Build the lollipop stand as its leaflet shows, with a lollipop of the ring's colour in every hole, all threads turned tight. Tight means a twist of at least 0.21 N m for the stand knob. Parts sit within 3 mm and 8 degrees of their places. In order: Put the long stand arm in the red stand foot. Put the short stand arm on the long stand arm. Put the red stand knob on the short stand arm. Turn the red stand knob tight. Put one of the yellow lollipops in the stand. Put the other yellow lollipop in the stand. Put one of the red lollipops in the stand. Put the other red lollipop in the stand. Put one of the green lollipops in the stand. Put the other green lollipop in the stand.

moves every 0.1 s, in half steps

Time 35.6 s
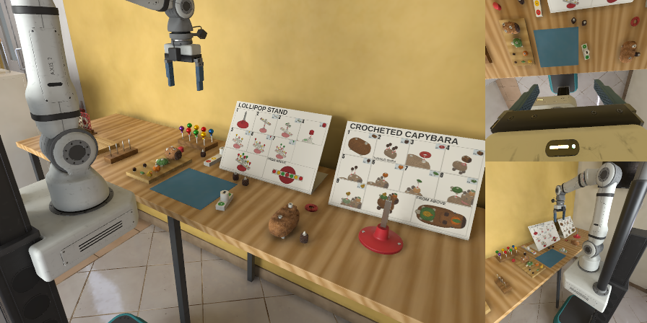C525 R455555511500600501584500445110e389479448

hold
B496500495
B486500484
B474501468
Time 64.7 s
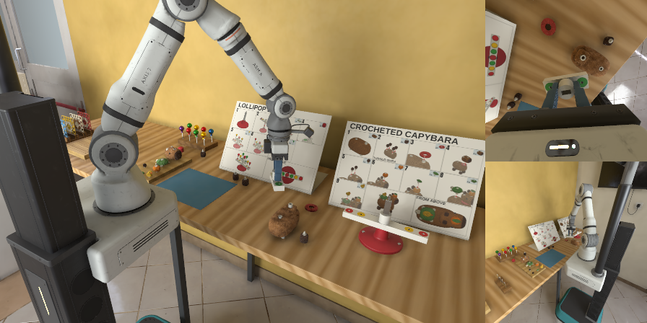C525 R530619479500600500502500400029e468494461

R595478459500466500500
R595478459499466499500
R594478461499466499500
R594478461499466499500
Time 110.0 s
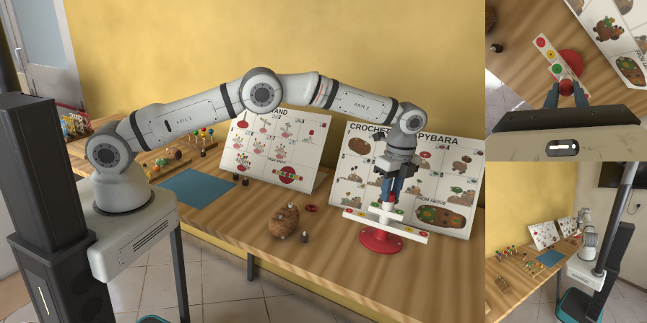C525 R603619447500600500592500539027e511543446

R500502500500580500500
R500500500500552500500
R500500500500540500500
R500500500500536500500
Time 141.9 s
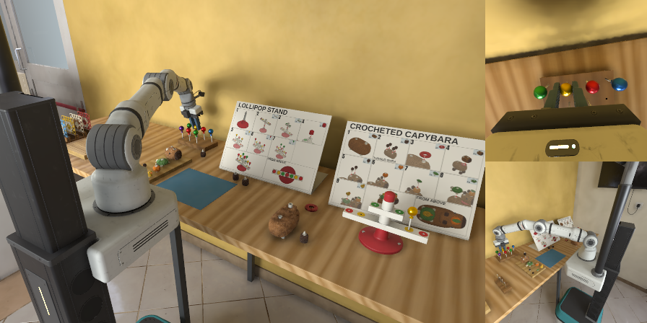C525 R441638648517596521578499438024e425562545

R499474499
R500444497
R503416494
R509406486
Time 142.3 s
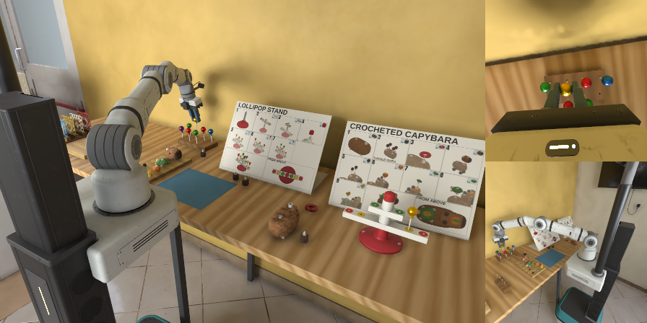C525 R441625647517596522578500438024e425556543

R523410466
R535424444
R546440426
R551456416
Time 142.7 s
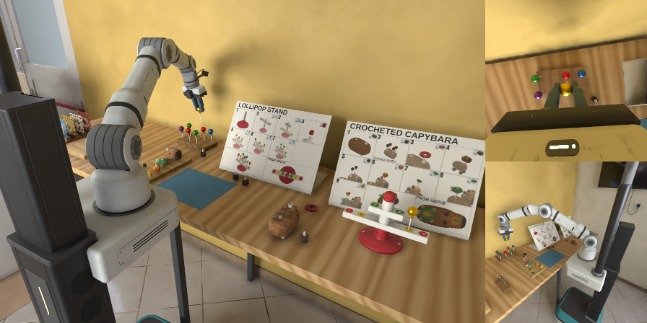C525 R449610634517596522578500438024e428532534

R554464413
R554464413
R552464415
R554464413
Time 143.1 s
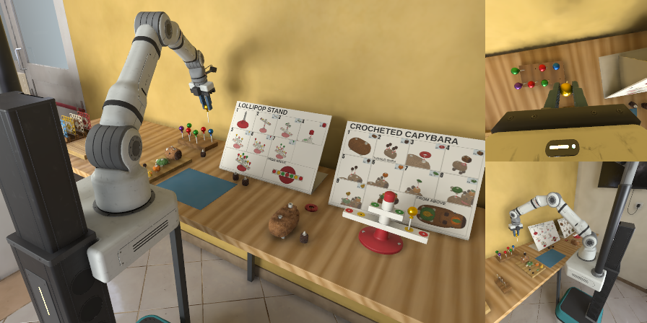C525 R459603618517596522578500438024e433513520

R555464415499506501500
R555464415499510501500
R554466413500514500500
R554468413500516500500
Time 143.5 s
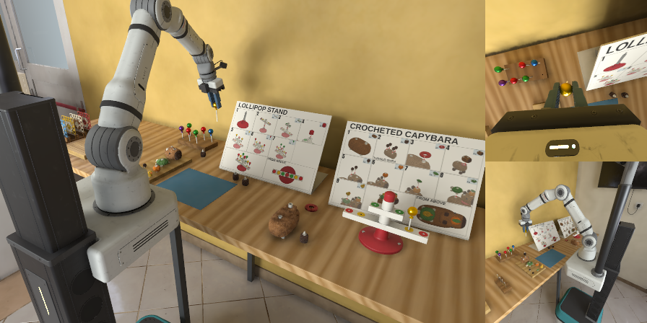C525 R473595597519596521573501432024e436501506

R559474414499514501500
R562482414497514500500
R566496415499516499500
R568506417500516500500
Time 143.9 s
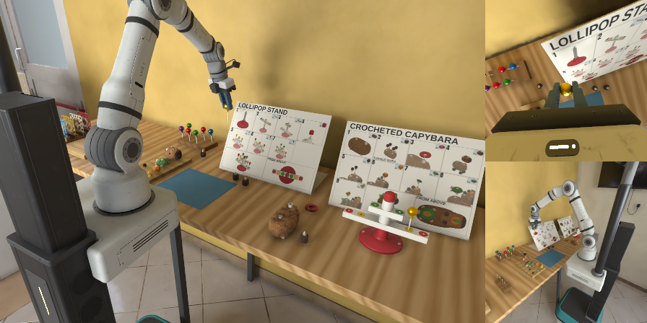C525 R485592580520596519566500425024e439493493

R569512418500514500500
R569512421500514500500
R568514420500516500500
R569514418500516500500
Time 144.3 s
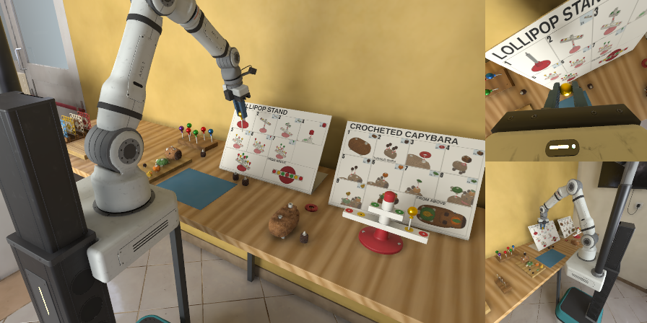C525 R501595560522596517556501417024e444491485

R569516418500514500500
R569516418497514500500
R569514418497516500500
R570514420500516500500
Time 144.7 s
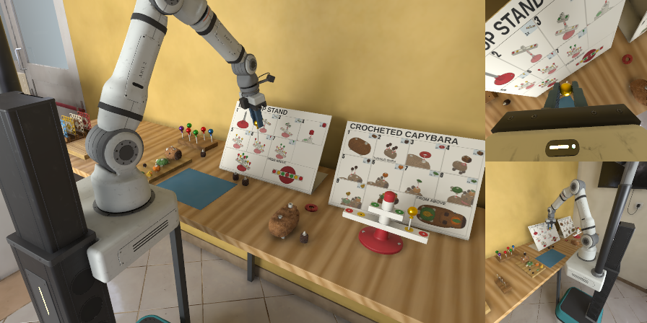C525 R515598544523596514548501412024e449490480

R569514418500514500500
R569516418500514500500
R569516421500516500500
R569514421500516500500
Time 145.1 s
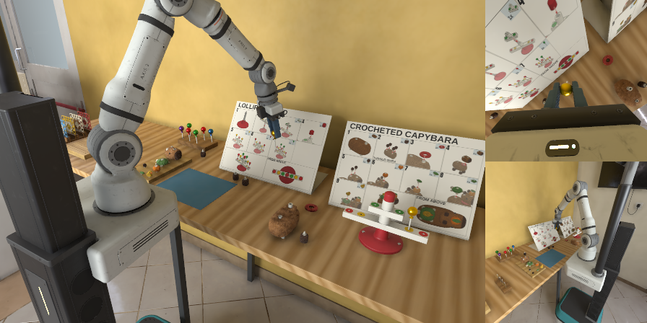C525 R532602524524596511536502407024e456491474

R569514418499514499500
R569514418499514499500
R569516418500516500500
R569516418500516500500
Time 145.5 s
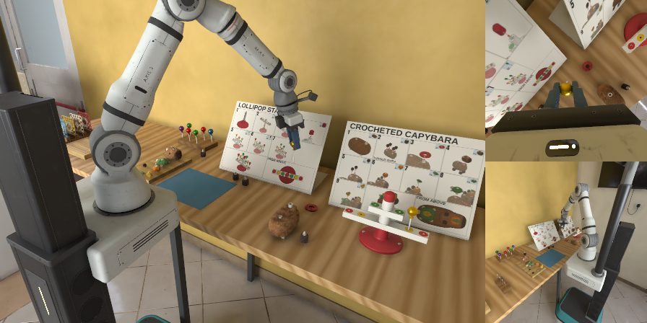C525 R547606506525596509526502403024e464493469

R570514420500514500500
R568514420499514499500
R568516420499516499500
R570514420500516500500
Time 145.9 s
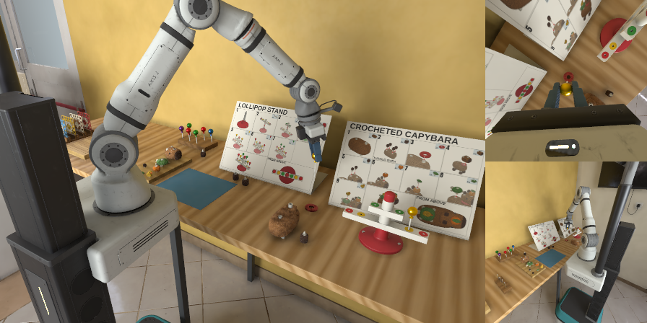C525 R562609489526596506515502401024e473498464

R570514420500514500500
R569516418500514500500
R568516420
R568516420499504499500
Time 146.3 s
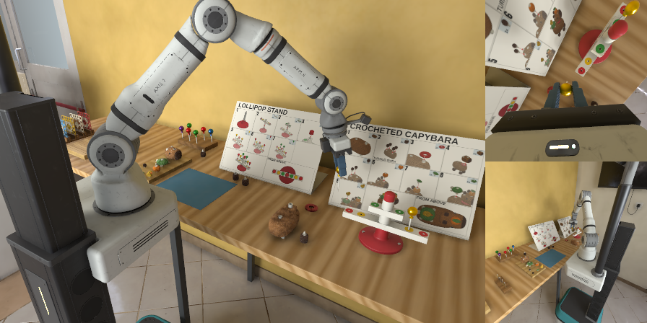C525 R577612471526597504507502400024e484504457

R566518424
R561520431
R545524448
R527526467
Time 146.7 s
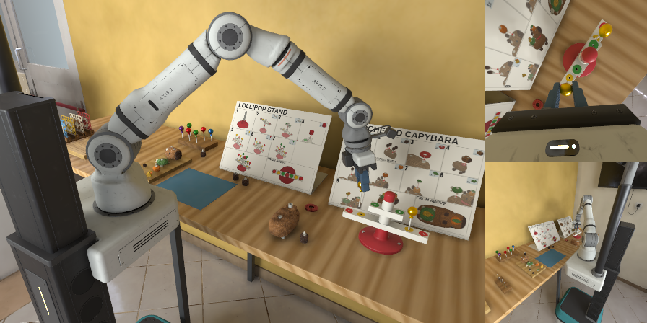C525 R589617458526597504506502400024e493513451

R512518486
hold
hold
hold
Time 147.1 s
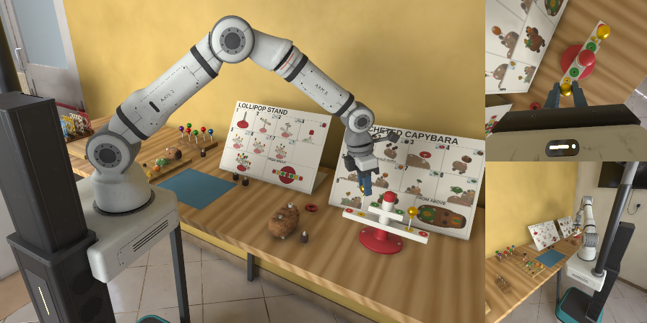C525 R589619457526596503506502400024e494515450

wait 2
R500504500
R500508500
R500510500501500501500
R500510500
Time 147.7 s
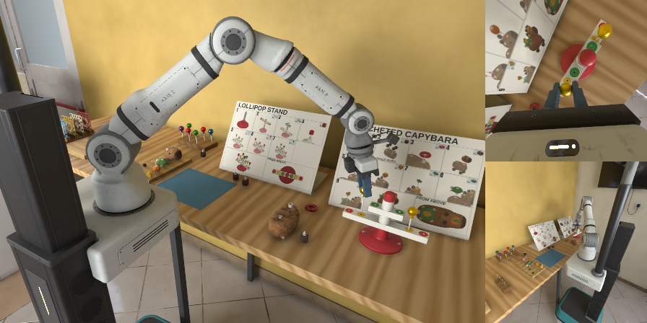C525 R589620457526597504506502400024e495515450

R500510500
R500510500
R500512500
R499512499
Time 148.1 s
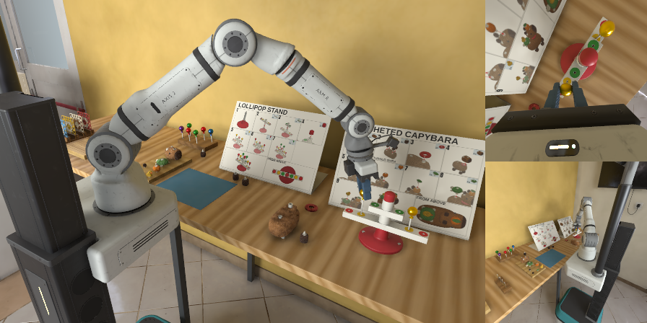C525 R590623457526597504506502400024e496517450

R497510500
R497510500
R497510500
R497510500
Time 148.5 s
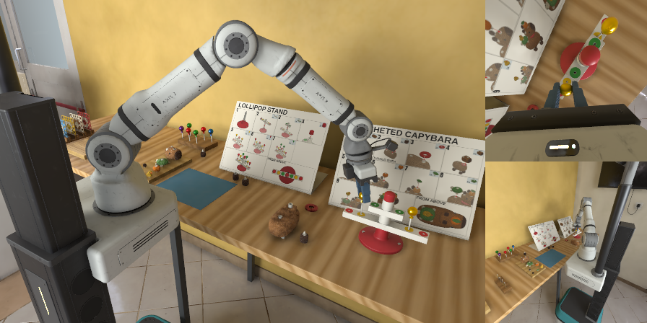C525 R589625457526596504506502400024e497517450

R497506500
R497502500500500500500
hold
hold
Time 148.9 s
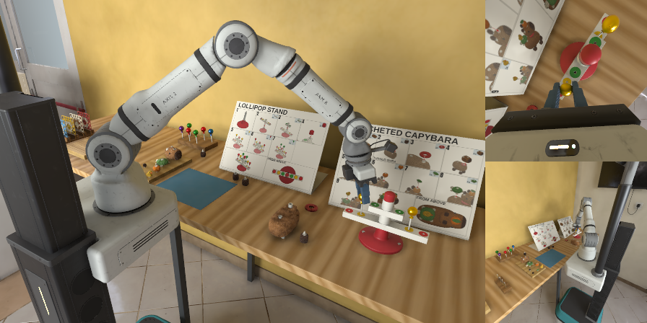C525 R589626457527596504506502400024e497517450

R500502500501500501519
hold
hold
hold
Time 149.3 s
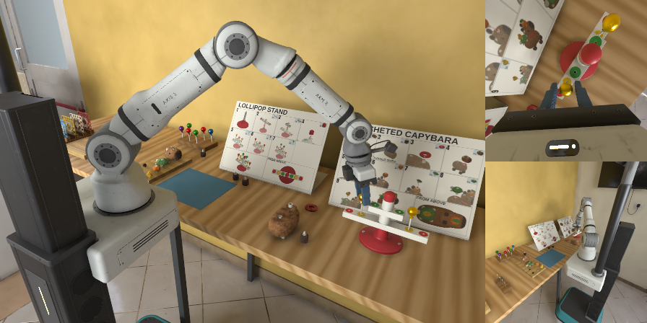C525 R589626457526596504506503400034e497518450

hold
hold
hold
hold
R496474504
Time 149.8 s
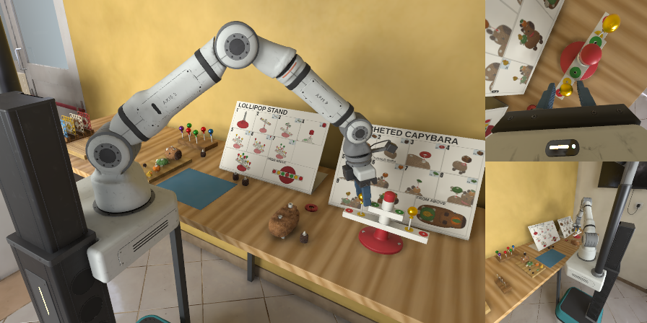C525 R589626457526597504506503400043e497518450

R485452513
R466448537
R448458558
R436474572
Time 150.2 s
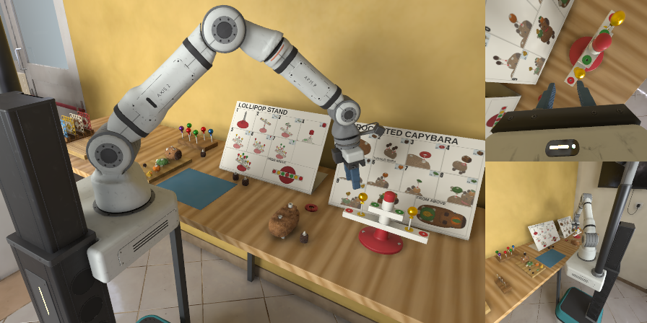C525 R581616466526596504506503400043e489509453

R430488574
R428494576499500499500
R430496577
R428494579500500497500
